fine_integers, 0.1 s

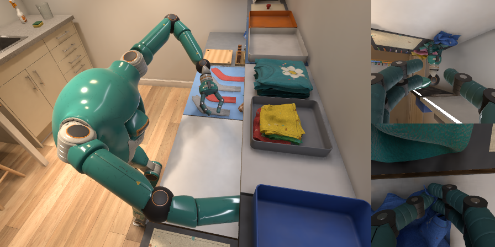R 646 -271 17, 1 -1 -100, -100 0 -1, 0, tips 0 -8 145, 12 2 147, -12 4 146. L 452 157 227, 33 -80 -50, 93 38 0, 26, tips 0 22 145, 12 -21 146, -12 -21 147. Base. Camera 526 -557 877, -20 67 -71, 97 22 -7
64611,-27140,1669,-22140,22226,-198,0,0,-781,14464,1152,156,14660,-1151,393,14629,45194,15689,22667,12140,18017,-6981,2565,0,2210,14515,1152,-2068,14638,-1152,-2062,14678,0,0,0

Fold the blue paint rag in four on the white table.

64400,-27094,1669,-22085,22172,-265,55,0,2036,12673,1151,-2216,13250,-1151,-1892,13319,45246,15678,22645,12139,18023,-6982,2592,0,2239,14524,1151,-2071,14661,-1151,-2097,14688,-2,5,0
